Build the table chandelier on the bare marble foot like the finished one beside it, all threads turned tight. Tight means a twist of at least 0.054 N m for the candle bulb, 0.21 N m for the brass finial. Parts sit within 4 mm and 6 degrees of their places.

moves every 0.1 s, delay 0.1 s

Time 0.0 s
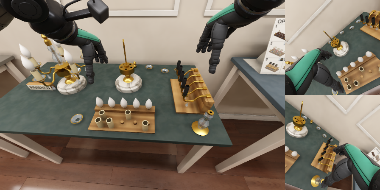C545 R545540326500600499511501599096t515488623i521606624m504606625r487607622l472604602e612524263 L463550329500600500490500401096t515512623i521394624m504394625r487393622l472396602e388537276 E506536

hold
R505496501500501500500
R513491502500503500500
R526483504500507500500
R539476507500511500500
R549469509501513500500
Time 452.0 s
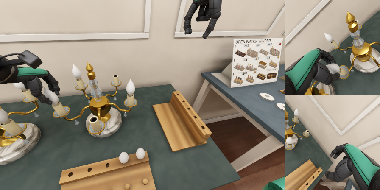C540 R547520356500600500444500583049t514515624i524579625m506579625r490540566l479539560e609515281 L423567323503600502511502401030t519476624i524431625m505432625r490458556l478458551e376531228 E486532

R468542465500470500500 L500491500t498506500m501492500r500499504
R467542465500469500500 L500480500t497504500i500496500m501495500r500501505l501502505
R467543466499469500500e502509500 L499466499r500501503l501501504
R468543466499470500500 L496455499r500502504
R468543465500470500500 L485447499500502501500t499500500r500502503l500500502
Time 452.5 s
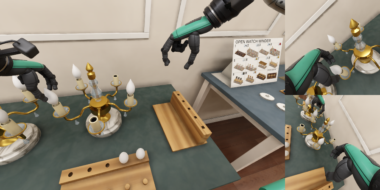C540 R529543337501600500408500539049t514515624i524579625m506579625r490540566l479539560e613522279 L423560323503600502515502401043t516482624i524424625m506424625r490459561l479461555e376529229 E486532

R468543465500470501500 L474446498499503501500t499500500r500501503
R467543466500470501500 L465446497499504501500r500500502l500500502
R467543466499470500500e486506518 L461449497499504501500e502485495
R468543466499470500500e480505522 L459451497499504501500r500499501l500500502
R469543467500470500500e477508524 L460453496499504501500r500499501
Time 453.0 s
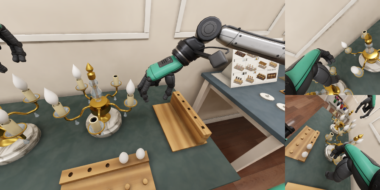C540 R512565319500600500401500487049t514515624i524579625m506579625r490540566l479539560e608526285 L409533322502600501510501400044t515482624i524424625m506424625r490461565l478461558e377523229 E486532

R469543467500471500500e472511526 L466461497500503501500
R469543467500471500500e467512527 L473471498500502501500
R469542467500472501500e463513526 L481480499500502501500l501500500
R471542469500473501500 L488487499
R476535475500478500500 L494494499
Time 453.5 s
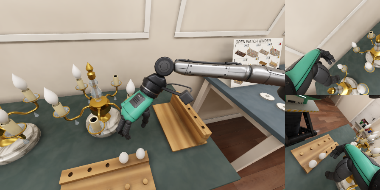C540 R496587302500600500421500438049t514515624i524579625m506579625r490540566l479539560e593531299 L393515320501600501504501400044t515482624i524424625m506424625r490460566l478461559e379517230 E486532

R483527481500483500500
R489519488500489500500
R493513492500494501500
R497506496
hold
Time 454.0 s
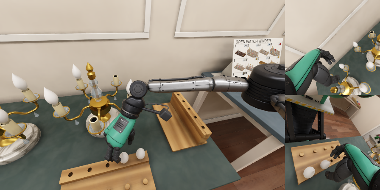C540 R487601293500600500441500419049t514515624i524579625m506579625r490540566l479539560e580538305 L391513320500600501504501400044t515482624i524424625m506424625r490460566l479461559e379516230 E486532

R501500500500500500500
hold
R500501500t501503500i500497500m500498500
R500507500i500499500m500499500
R500515500t501510499i500496499m500496499r500500498l500501498e497503501
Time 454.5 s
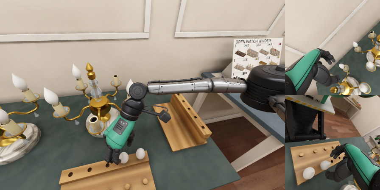C540 R487602292500600500442500419047t515516624i524577625m506578625r490540566l479539560e580539305 L392514320500600501504501400044t515482624i524424625m506424625r490460566l479461559e379516230 E486532

R501522500t500500501i500499500m501500500r500501500l500501500 L500499500
R501523500t500506500i500496500m500496500r500500499l500500499
R500519500t500498501i500500501m500499501r500500501l500500501
R500512500t500498500
Ri500501500
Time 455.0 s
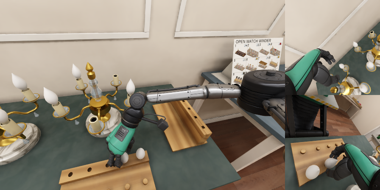C540 R487612292500600500442500419039t515521625i524575626m506575625r490540565l478539559e579542305 L391513320500600501504501400044t515482624i524424625m506424625r490460566l479461559e379516230 E486532

R500501500
R500500500
hold
Rt500503500i500497500m500497500
R500499499t500506500i500495500m500495500
Ri500495500m500495500
Rt500505500i500495500m500495500
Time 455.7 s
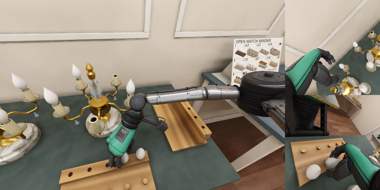C540 R488613292500600500442500419036t515521625i524572625m506573626r490540566l478539560e579543305 L391513320500600501504501400044t515482624i524424625m506424625r490460566l479461559e379516231 E486532

Rt500504500i500495500m500495500
Rt500502500i500499500m500499500
Rt500507498i499498499m500497498r500500499l501500499
Rt501513496i499495498m500495497r500500497l501500497
R500499500t501514496i499493498m500494497
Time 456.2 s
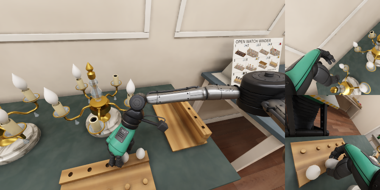C540 R487612292500600500442500419030t515524625i524569625m506569626r490540566l478539559e579543305 L391513320500600501504501400044t515482624i524424625m506424625r490460566l479461559e379516231 E486532

R500491499m500493498r500500497l501500497
R500479499r500500497
R500464499r500500497l500500498e503482500
R499452500500499499500r500500497l500500498e501477501
R495441503500497499500e496475502
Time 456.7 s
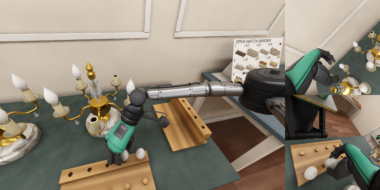C540 R487605292500600500442500419028t515526624i524569625m506568625r490540561l479540555e580539305 L391513320500600501504501400044t515482624i524424625m506424625r490460566l479461559e379516230 E486532

R490437505500495499500r500501497l500501498e490474503
R483437510501492500500
R476440513501488500500
R468446518501483499500r499501499l500501499e450479508
R463452521501481499500e440478505
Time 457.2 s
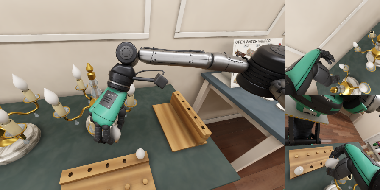C540 R482577296500600501449501414028t515526624i524569625m506568625r490541557l479540552e572527308 L391513320500600501504501400044t515482624i524424625m506424625r490460566l479461559e379516231 E486532

R463465521501482499500 L499500500
R468479518501484500500r500501499l500501499
R478492513501488500500
R487500509501493500500
R494503505501497500500
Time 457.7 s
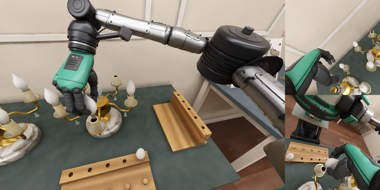C540 R465558306500600502479502402028t515526624i524569625m506568625r490542556l478542551e545521308 L391514320500600501504501400044t515482624i524424625m506424625r490460566l479461559e379516231 E486532

hold
hold
hold
R500505499501500501500
R501510499501500502500
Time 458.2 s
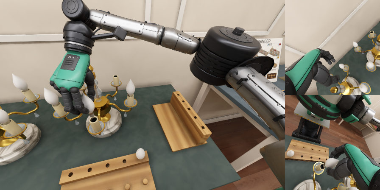C540 R463559307500600503481503402028t515526624i524569625m506568625r490542556l478542551e542521308 L391514320500600501504501400044t515482624i524424625m506424625r490460566l479461559e379516231 E486532

R501511500
R501508500
R500506500
R500506500
R500507500
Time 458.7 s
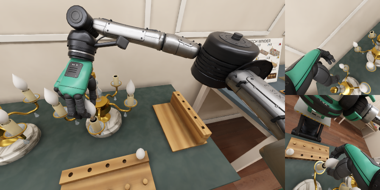C540 R463564307499600504481503402028t515526624i524569625m506568625r490542556l478542551e543524308 L391514320500600501504501400044t515482624i524424625m506424625r490460566l479461559e379516230 E486532

R500507500
R500505500
hold
hold
R500500500500520500500e518496502
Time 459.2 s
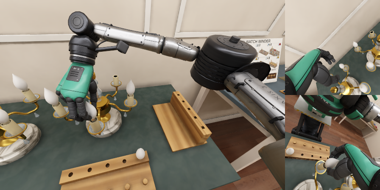C540 R463566307499600504481503402028t516526624i524569625m506568625r490542556l478542551e543525309 L391514320500600501504501400044t515482624i524424625m506424625r490460566l479461559e379516231 E486532

R500501500500539501500
R501500501499549502500e548490500
R502500501499550502500
R501501500500551501500
R500501500500551502500e534475490
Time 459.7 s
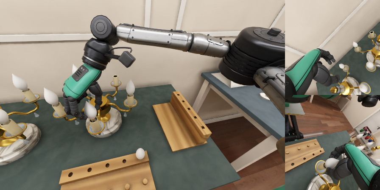C540 R463566307500600504428503430028t516526624i524569625m506568625r490542556l478542551e559521309 L391513320500600501504501400044t515482624i524424625m506424625r490460566l479461559e379516231 E486532

R500501500500550502500
R500501500500548502500
R500501500499546502500e504457481
R500501500499545501500
R500501500499546501500
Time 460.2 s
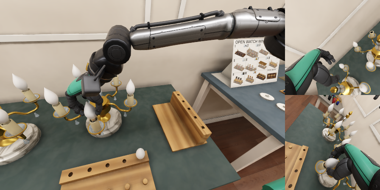C540 R463566307501600503400500509028t516526624i524568625m506568625r490542556l478542551e570504301 L391513320500600501504501400044t515482624i524424625m506424625r490460566l479461559e379516231 E486532

R499501500500547501500
R499501500500548501500
R499501500500550501500e460474482
R500501500500540501500
R500501500500522500500
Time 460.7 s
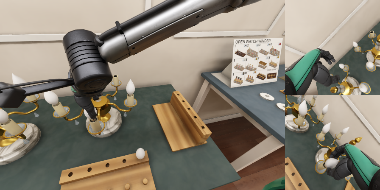C540 R463566307501600502439499580028t515525624i524568625m506568625r490542556l478542551e558487292 L391513320500600501504501400044t515482624i524424625m506424625r490460566l479461559e379516231 E486532

hold
hold
R500501500500499499500t500510498i499495499m500496499r500501500
R499501500500497499500t500503500i500498500m500499500r500501500
Rt500499500i500501500m500501500r500499500
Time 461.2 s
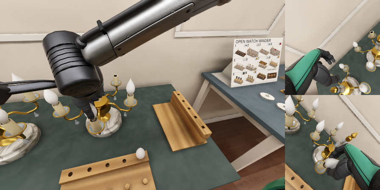C540 R463566307501600502455498590028t515525624i524568625m506568625r490542556l478542551e553484290 L391513320500600501504501400044t515482624i524424625m506424625r490460566l479461559e379516231 E486532

R500501500499497500500t500499500i500502500m500501500r500499500
Rt500499500i500502500m500502500
Rt500498500i500503500m500503500
Rt500497500i500503500m500503500
hold
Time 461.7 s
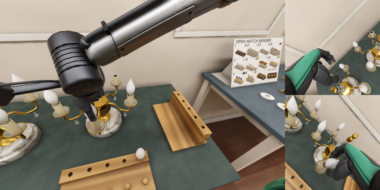C540 R463566307501600502452499588034t515522624i524571625m506570625r490542556l478542551e554485290 L391513320500600501504501400044t515482624i524424625m506424625r490460566l479461559e379516230 E486532

Ri500502500m500503500r500500503l500498503
R500499499501500501500r500499503l500499503
R500499499501496501500t500499500r500499507l500499503
R501499499501477500500i500501500l501498504e520507506
R501500500500458499500
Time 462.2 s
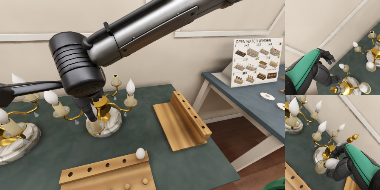C540 R463566307500600503448498585040t515520624i524574625m506574625r490541562l478541554e555485290 L391513320500600501504501400044t515482624i524424625m506424625r490460566l479461559e379516231 E486532

R502500500500451499500r500500502l501499503
R501500501500453499500r500500502e529529516
R499499501500456500500l500500502e521538519
R498499500500456500500e516556526
R500500500500456499500e507568529
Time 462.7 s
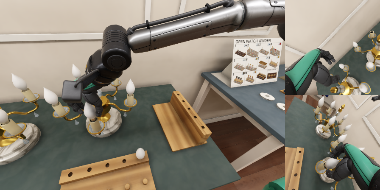C540 R463566307500600503402499521040t515519624i524575625m506575625r490541565l479539559e569498298 L391513320500600501504501400044t515482624i524424625m506424625r490460566l479461559e379516231 E486532

R501500501500452498500e492569524
R501500502500447498500
R500500501500443499500
R499500499500441499500
R498500499501441499500e447510503
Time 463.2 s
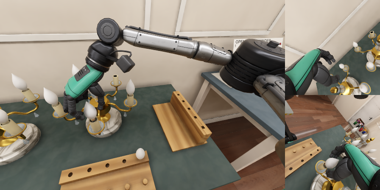C540 R463566307500600502423501436040t515519624i524575625m506575625r490541566l478539559e563527309 L391513320500600501504501400044t515482624i524424625m506424625r490460566l479461559e379516230 E486532

R498500499501443498500e445497498
R499500499501459498500
R500499500501480499500
hold
R501500500
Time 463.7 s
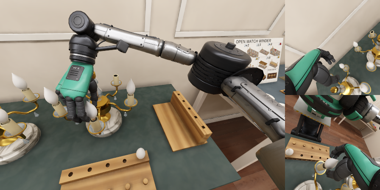C540 R463566307499600502482502402040t515519624i524575625m506575625r490541566l478539559e543528309 L391513320500600501504501400044t515482624i524424625m506424625r490460566l479461559e380516231 E486532

hold
hold
R500500500500501499500t500504500i500497500m500496500
R500499501500503499500t500505500i500496500m500495500
Ri500496500
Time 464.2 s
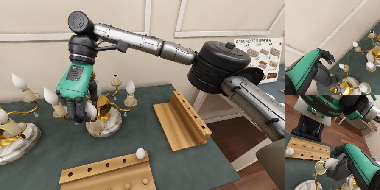C540 R463566307500600502481502402036t515521624i524573625m506572625r490541566l478539559e543528309 L391513320500600501504501400044t515482624i524424625m506424625r490460566l479461559e379516231 E486532

R501500500500507500500t500504500i500496500m500496500
R501500500500525501500t500502500i500499500m500499500e525497503
R501500500500545501500t501507499i499498500m500497499r500500499l501500499
R502500500500555502500t501512497i499495499m500495498r500500497l501500497e554490499
R501500500500557502500t501513497i499494499
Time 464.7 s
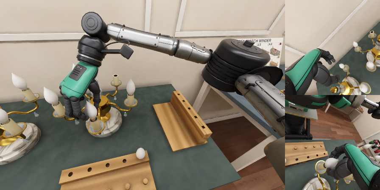C540 R463566307501600503449503414030t515525624i524570625m506569625r490541565l479539559e552527309 L391513320500600501504501400044t515482624i524424625m506424625r490460566l479461559e380516231 E486532

R501500499500557502500t501513497i499492498m500493498r500500497l501500497
R500500498500556503500r500500497e534468488
R500500499500552503500l501501498
R500500499500549502500t502513497r500500497l500500498e509458485
R500500499500547502500
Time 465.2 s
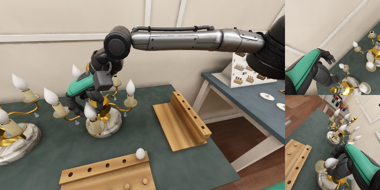C540 R463567307501600503400501494028t514526624i523569625m506568625r490540561l480539555e571515305 L391514320500600501504501400044t515482624i524424625m506424625r490460566l479461559e379516230 E486532

R499500499500546502500r500501497l500501498
R499501499500547502500e478469489
R499501499500551501500
R499500500501552501500r499501499l500501499e458474489
R499500500501537501500
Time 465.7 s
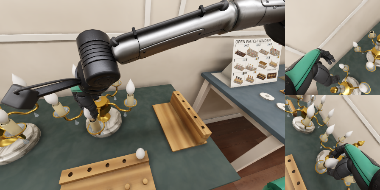C540 R463566307500600502436498577028t514526624i523569625m506568625r490541557l479540552e564498299 L391513320500600501504501400044t515482624i524424625m506424625r490460566l479461559e379516231 E486532

hold
R500500500500504499500t503513497r500501499l500501499
hold
hold
R500501500500498500500t501511498i500495499m500495499
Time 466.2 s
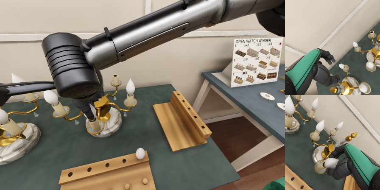C540 R463566307500600503456498590028t516526624i523569625m506568625r490543556l478542551e555493297 L391513320500600501504501400044t515482624i524424625m506424625r490460566l479461559e379516231 E486532

R500501500500494501500t500504500i500498500m500498500
R500501500500475500500t500499500i500501500m500501500e523509505
R501501500500456499500m500501500
R501501500500449499500t500499500i500502500m500502500
R501500500500451499500t500498500i500502500m500503500e528527509
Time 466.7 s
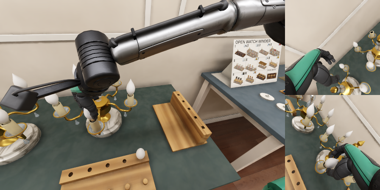C540 R463567307500600503423498564031t515524624i524571625m506569625r490543556l478542550e563498299 L391513320500600501504501400044t515482624i524424625m506424625r490460566l479461559e379516231 E486532

R500500500500453499500t500496500i500504500m500504500
R499499500500454500500e511541514
R500499501501454500500t500497500i500501500m500502500r500499502l500498503e501548516
R501500502501452499500r500498506
R501500501501449498500m500501500r500500505l501498506
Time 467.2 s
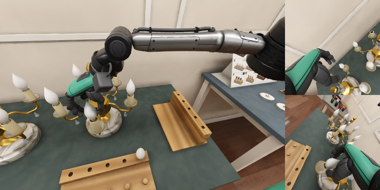C540 R463566307499600503401500488040t515520624i524575625m506574625r490542557l478541552e572515305 L391513320500600501504501400044t515482624i524424625m506424625r490460566l479461559e379516231 E486532

R500500500500445498500r500499503l500500504
R499499499500443498500r500500502l500500502e455518507
R499499500500442499500r500500502l500500502
R499500500501442499500r500500502e444503499
R499501499501457499500r500500502
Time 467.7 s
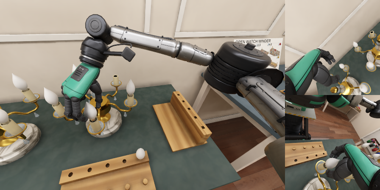C540 R463567307499600502446501416040t515519624i524574625m506575625r490541563l478540557e554528310 L391513320500600501504501400044t515482624i524424625m506424625r490460566l479461559e379516230 E486532

R499500499501480499500r500500502l501500501
R501499500501495499500
Rr500499501l500500501
Rr500499501
Rt500501500m500499500
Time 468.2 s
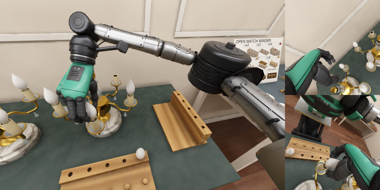C540 R463566307499600502482502402040t515519624i524574625m506575625r490541566l478540559e543528309 L391513320500600501504501400044t515482624i524424625m506424625r490460566l479461559e379516231 E486532

R499500500501502499500t500505500i500496500m500495500
R499500501501503499500
R500499501500503500500t500505500i500496500m500495500
R500499500500504500500t500501500i500501500m500499500
R500500500500519501500t500505499i500498500m500498499r500500499
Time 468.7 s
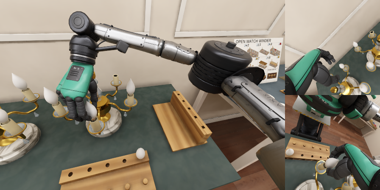C540 R463566307500600503478503402031t515524625i524571625m506570626r490540566l478540559e543528309 L391513320500600501504501400044t515482624i524424625m506424625r490460566l479461559e379516231 E486532

R501500500500539501500t501509498i499496499m500496498r500500497l501500497e539497503
R502500500500553502500t501510498i499495499
R502500500500558502500t501510498i499495499m500495499r500500497e551488497
R501500499500558503500t501511497i499494499r500500497l501500498
R500499499500556503500l501501498e537471489
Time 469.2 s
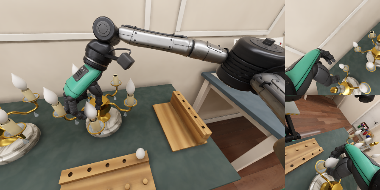C540 R463567307501600503417503445029t515526624i524570625m507569625r490540562l479540556e561526309 L391513320500600501504501400044t515482624i524424625m506424625r490460566l479461559e379516230 E486532

R500500499500553503500t502513497i499492499m499493498r500500497l500500498e525461486 Le500499500
R500500499500550502500l500500498
R500500498500547502500r500501497l500500498
R500500499500546502500
R500500499500546502500l500501498
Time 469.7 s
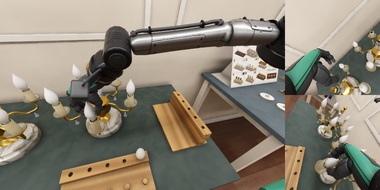C540 R463567307500600503405499530028t515526624i523569626m506568625r490540558l479540553e571509303 L391514320500600501504501400044t515482624i524424625m506424625r490460566l479461559e379516231 E486532

R499500499500549502500m500495498r500501498
R499501499500554502500
R499500500500543501500t501512497i500494498r499501499l500501499
R499500500501522500500m500496499r499502499
hold
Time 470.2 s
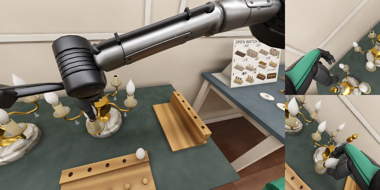C540 R463567307499600503454497589028t514526624i524569625m506567625r490542556l478542551e558498300 L391514320500600501504501400044t515482624i524424625m506424625r490460566l479461559e379516231 E486532

Rt502513497i499493499m500495499
Ri499494499
R500500501499500500500t501506499i500497499m500497499
R500500501499499500500t499500500i500500499m500500499
R501500500499484500500t500499500i500501500m500501500e515504501
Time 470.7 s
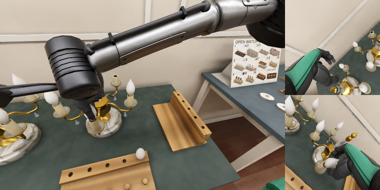C540 R463567307500600503456498590029t514525624i524570625m506568625r490543556l478542551e556498300 L391513320500600501504501400044t515482624i524424625m506424625r490460566l479461559e379516231 E486532

R501501500500462499500t500499500i500502500m500502500
R501500500500450499500t500498500i500503500m500503500
R501500500500449499500t500497500i500503500m500504500e531524506
R501499500500452499500t500497500i500503500m500504500
R499498500500453500500t500497500i500501500r500499502l500499501
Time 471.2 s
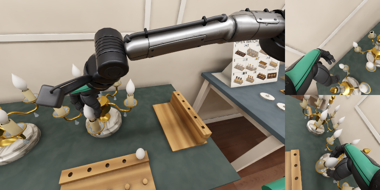C540 R463567307501600502409500541036t514522624i524573625m506572625r490543556l478542551e569505302 L391513320500600501504501400044t515482624i524424625m506424625r490460566l479461559e379516230 E486532

R499498500500453500500t501498500r500498504l500498504e502545514
R500499501500450499500r500497505l501497504e491553516
R501501501500446499500r500499506l501499505
R500500501500443499500
R499499500500442499500r500500504l500500503
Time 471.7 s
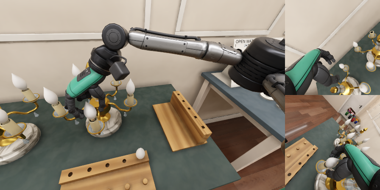C540 R463567307500600502410501456040t515520624i524574625m506574625r490540562l478539556e568525308 L391513320500600501504501400044t515482624i524424625m506424625r490460566l479461559e379516230 E486532

R499500499501441498500e448509503
R499500499501441498500r500500502l500500502e444498498
R499499500501455499500
R499499500500478499500l501500501
hold
